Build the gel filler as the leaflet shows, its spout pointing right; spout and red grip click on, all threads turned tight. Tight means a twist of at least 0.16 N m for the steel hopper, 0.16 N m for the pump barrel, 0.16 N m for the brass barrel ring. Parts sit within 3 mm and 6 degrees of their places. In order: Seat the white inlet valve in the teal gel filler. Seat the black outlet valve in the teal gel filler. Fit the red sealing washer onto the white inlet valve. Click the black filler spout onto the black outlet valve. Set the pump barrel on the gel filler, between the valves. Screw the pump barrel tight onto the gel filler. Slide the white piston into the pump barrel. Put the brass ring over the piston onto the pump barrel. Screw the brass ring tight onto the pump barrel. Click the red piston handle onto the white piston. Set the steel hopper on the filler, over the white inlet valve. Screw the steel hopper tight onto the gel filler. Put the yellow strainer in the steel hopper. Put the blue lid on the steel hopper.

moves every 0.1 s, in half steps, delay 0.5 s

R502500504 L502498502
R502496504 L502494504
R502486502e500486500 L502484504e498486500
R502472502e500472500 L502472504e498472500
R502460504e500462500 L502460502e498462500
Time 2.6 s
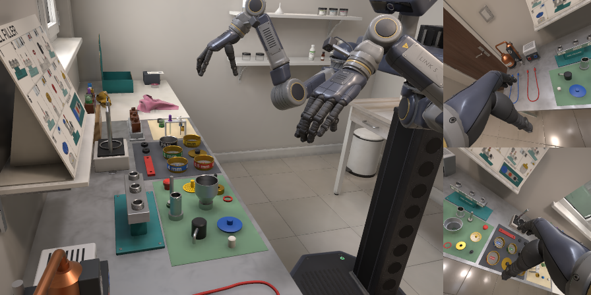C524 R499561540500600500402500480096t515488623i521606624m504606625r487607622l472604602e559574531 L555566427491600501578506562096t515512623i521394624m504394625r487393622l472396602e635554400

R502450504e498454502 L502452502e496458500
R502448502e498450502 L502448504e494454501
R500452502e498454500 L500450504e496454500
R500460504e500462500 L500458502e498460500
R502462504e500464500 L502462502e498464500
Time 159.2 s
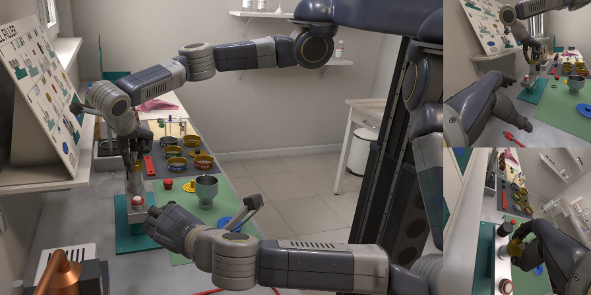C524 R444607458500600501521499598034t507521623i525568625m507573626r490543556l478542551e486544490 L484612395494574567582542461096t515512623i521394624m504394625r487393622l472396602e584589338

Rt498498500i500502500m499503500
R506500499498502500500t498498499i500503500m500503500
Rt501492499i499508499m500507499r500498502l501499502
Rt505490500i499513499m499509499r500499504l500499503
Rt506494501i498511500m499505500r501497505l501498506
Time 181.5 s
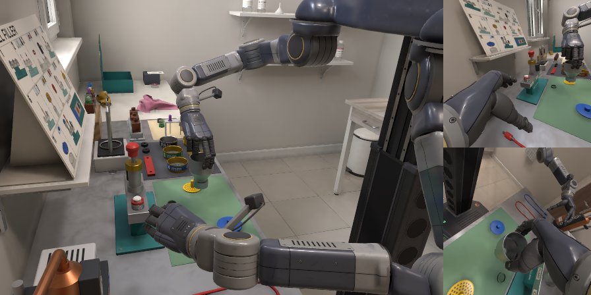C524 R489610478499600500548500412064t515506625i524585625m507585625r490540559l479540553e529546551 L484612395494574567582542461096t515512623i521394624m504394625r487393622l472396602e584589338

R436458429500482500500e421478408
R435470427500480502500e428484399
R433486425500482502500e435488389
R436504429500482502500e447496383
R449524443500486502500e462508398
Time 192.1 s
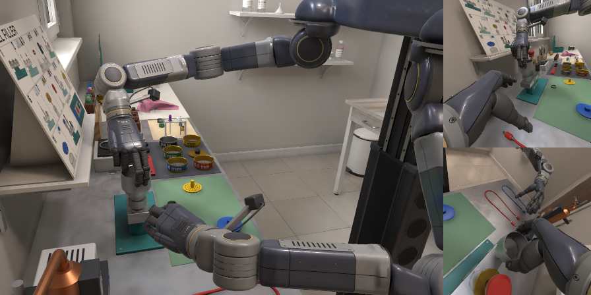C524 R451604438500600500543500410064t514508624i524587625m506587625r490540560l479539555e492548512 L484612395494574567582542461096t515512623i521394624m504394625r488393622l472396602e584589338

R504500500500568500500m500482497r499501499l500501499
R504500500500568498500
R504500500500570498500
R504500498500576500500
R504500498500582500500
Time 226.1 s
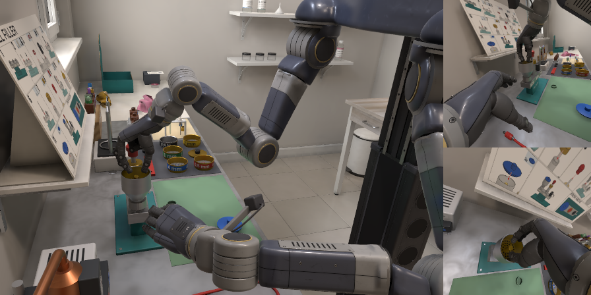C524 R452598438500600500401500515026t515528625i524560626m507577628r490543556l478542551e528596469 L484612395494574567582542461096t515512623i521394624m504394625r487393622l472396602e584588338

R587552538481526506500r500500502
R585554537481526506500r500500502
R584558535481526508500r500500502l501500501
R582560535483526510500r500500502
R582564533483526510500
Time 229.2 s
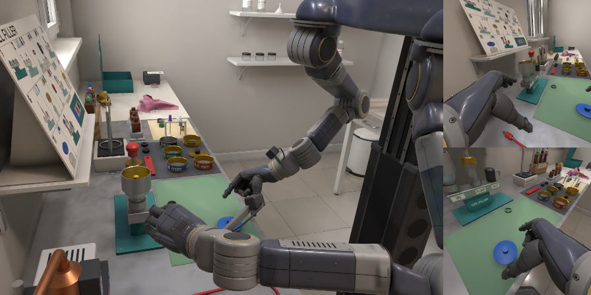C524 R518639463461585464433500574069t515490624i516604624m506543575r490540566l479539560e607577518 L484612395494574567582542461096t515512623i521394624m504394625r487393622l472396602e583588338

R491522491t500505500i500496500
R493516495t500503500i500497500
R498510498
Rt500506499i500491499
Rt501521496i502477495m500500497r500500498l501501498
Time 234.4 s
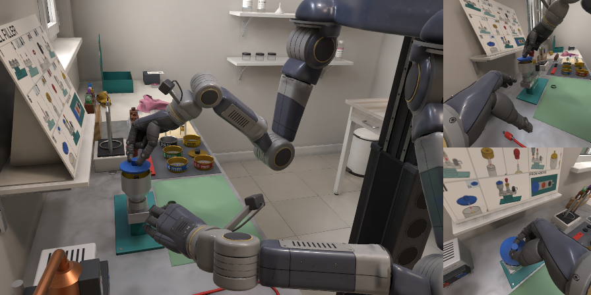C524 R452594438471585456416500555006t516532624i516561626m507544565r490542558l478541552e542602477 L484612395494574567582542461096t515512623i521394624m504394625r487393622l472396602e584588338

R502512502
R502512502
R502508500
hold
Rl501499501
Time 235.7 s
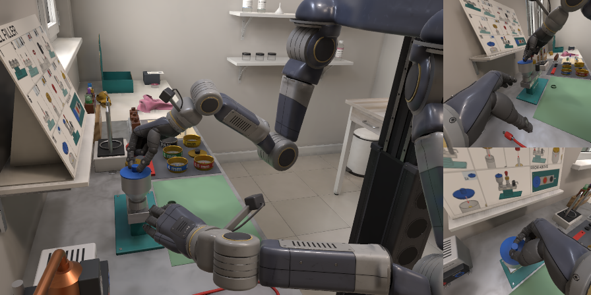C524 R452599438471585455416500555005t516532624i516561625m507544566r490542559l479541553e545603478 L484612395494574567582542461096t515512623i521394624m504394625r487393622l472396602e584588338

Rt499479500i499521499m500501504r500499504l500499504
Rt499475499i500525498r500499505l500500503
Rt499478499i500521498m499500505r500499504l500500503
Rt499491499i500506500
Rt500503500i500496501r500500502
Rt500508501i500492501m500500501l500500501
hold
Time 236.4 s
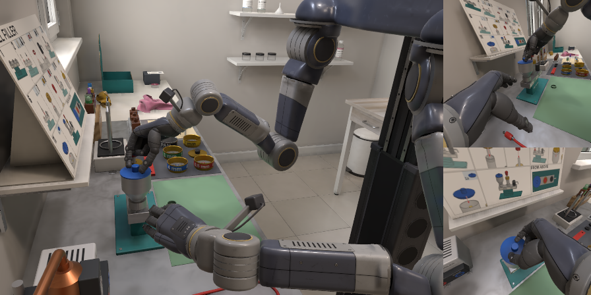C524 R452599438471585456416500555021t516522624i515572625m507543569r490541561l478540555e545603478 L484612395494574567582543461096t515512623i521394624m504394625r487393622l472396602e584588338

Rl501499502
Rt500502500
Rl501499501
R502490504
R503476506
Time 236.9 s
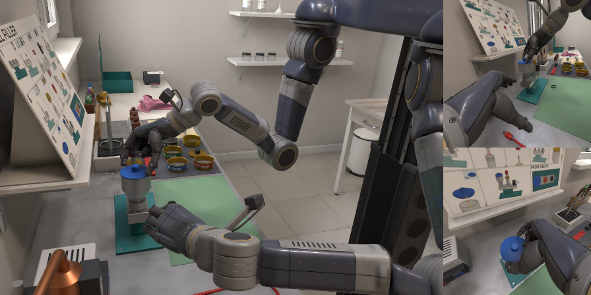C524 R452599438471585456416500555042t515507624i515585625m506543573r490540566l478540558e545603478 L484612395494574567582542461096t515512623i521394624m504394625r487393622l472396602e584588338

R507458509
R510442513
R521442522
R534448530
R547458543
R559468556
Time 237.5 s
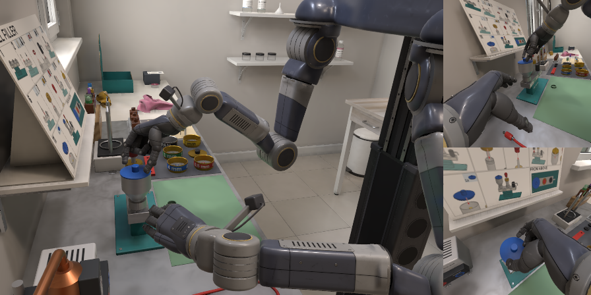C524 R452595439471585456416500555037t515511624i515583625m506543574r490540566l479539560e542602477 L484612395494574567582542461096t515512623i521394624m504394625r487393622l472396602e584588338

R561476556
R552482548
R539486538
R527490525
R514494515
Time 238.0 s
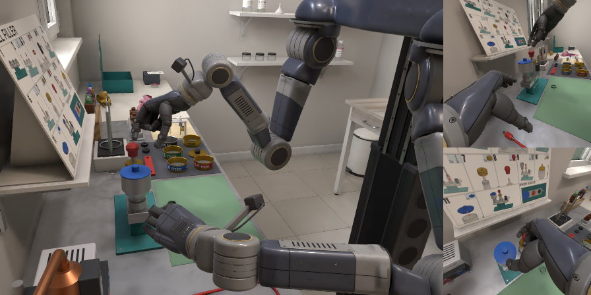C524 R459582446470585456416500555037t515511624i515583625m506543574r490540566l479539560e540601477 L484612395494574567582542461096t515512623i521394624m504394625r487393622l472396602e584588338

hold
hold
R502500500
hold
hold
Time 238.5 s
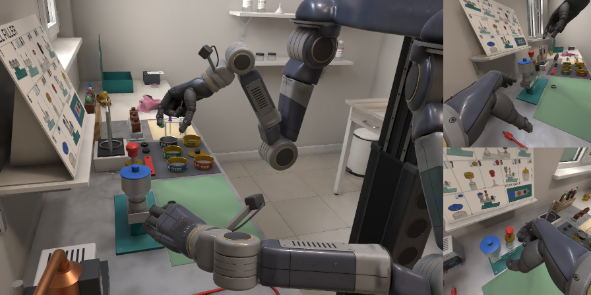C524 R471578457470584455416499555037t515511624i515583625m506543574r490540566l479539560e545603480 L484612395494574567582542461096t515512623i521394624m504394625r488393622l472396602e584588338

hold
hold
hold
hold
hold
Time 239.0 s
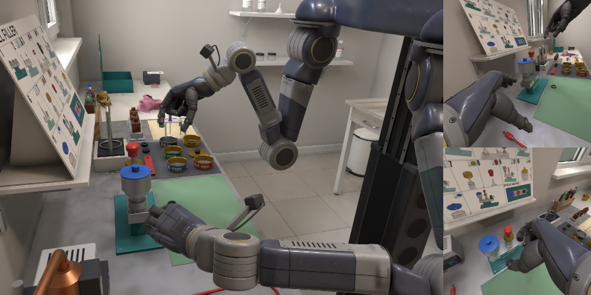C524 R472578458471585456416500555037t515511624i515583625m506543574r490540566l479539560e545603480 L484612395494574567582542461096t515512623i521394624m504394625r487393622l472396602e584588338

hold
hold
hold
hold
hold
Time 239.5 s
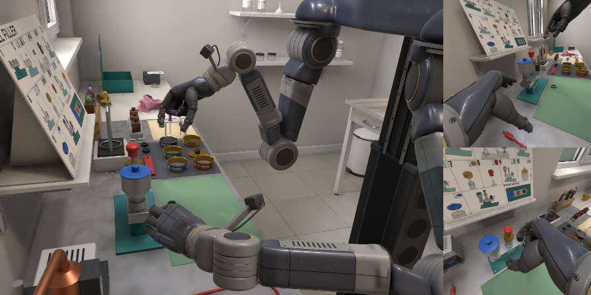C524 R472578458471585456416500555037t515511624i515583625m506543574r490540566l479539560e545603480 L484612395494574567582542461096t515512623i521394624m504394625r487393622l472396602e584588338

done
